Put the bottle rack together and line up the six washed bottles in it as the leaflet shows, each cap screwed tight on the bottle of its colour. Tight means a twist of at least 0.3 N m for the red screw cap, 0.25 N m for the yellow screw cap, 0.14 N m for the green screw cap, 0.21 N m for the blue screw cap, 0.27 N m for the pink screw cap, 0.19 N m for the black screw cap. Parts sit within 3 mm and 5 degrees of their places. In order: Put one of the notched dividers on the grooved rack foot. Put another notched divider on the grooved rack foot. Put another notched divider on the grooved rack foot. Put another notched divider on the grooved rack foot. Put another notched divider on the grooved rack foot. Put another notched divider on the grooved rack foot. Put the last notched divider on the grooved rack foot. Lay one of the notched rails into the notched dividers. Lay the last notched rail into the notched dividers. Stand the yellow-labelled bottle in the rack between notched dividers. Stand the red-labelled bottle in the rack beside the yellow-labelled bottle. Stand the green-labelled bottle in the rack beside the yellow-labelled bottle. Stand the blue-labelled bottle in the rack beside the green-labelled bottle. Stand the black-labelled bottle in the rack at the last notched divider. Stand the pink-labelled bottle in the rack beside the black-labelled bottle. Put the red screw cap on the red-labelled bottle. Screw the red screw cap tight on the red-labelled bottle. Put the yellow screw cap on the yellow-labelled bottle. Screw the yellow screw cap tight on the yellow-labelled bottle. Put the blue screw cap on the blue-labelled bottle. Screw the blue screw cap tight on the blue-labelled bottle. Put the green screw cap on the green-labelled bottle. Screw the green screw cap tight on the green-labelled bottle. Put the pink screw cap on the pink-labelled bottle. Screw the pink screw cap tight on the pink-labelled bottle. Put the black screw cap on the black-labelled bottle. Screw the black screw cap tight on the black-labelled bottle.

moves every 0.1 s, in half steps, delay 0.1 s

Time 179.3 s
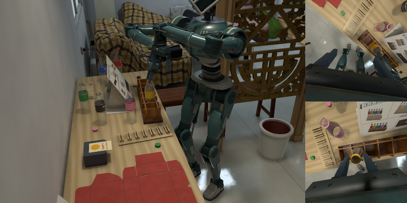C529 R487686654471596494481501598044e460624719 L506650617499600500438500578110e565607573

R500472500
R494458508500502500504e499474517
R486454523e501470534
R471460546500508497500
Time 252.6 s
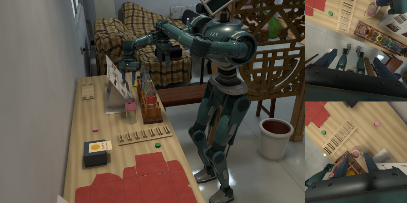C529 R457682627490596473406500533048e499635708 L510650632499600500466500594110e551607571

hold
hold
hold
hold
hold
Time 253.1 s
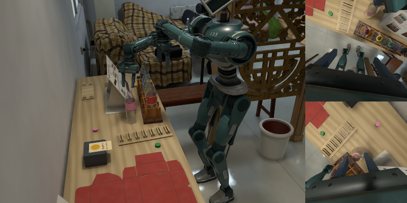C529 R457683627490596472406500533048e499636708 L510650632499600500466500594110e551607571

R504518502
R505534503
R504540502
R503536500
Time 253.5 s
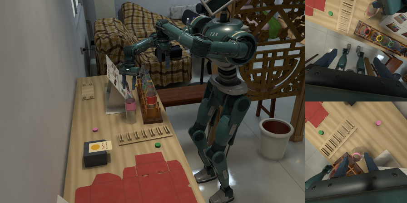C529 R458688628490596472406500533048e499639709 L510650632499600500466500594110e551607571

R500522500
R500508500
R500500500
R500500500498502501495
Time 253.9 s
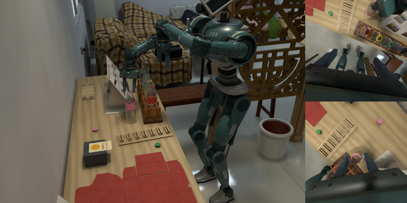C529 R458691628490596472406500533048e499640709 L510650632499600500466500594110e551607570

R500500500
R500500500500500500500
R500500500500500500495
R500500500500500500500
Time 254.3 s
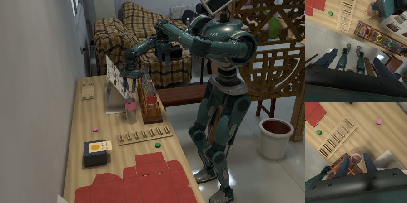C529 R458691627489595472406499534038e499640709 L510650632499600500466500594110e551607571

R500500500500500500495
hold
R500500500500500500495
hold
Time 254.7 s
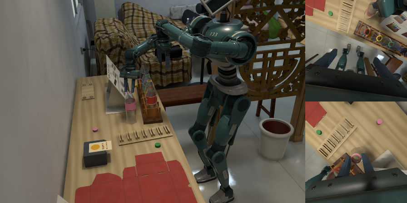C529 R458691628489595472406499534028e499640709 L510650632499600500466500594110e551607571

R500500500500500500495
hold
R500500500500500500495
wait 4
R500480500
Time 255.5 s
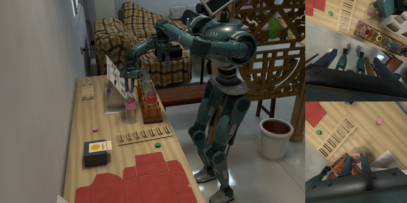C529 R458691628489595472406499534024e499640709 L510650632499600500466500594110e551607571

R501456504
R505426517500500500504
R509408535
R511400549
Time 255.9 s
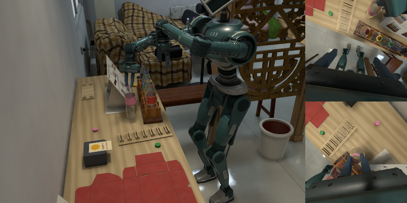C529 R459677631489595472406499534024e498634714 L510650632499600500466500594110e551607570

R512400556
R513402560
R513404563
R507410571
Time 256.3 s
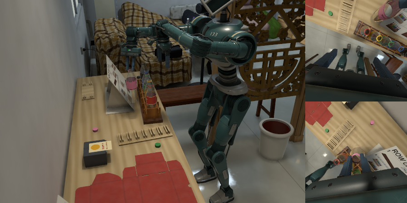C529 R462657644489595472406499534024e497626725 L510650632499600500466500594110e551607570

R498418579
R487430588
R475446596
R462466600
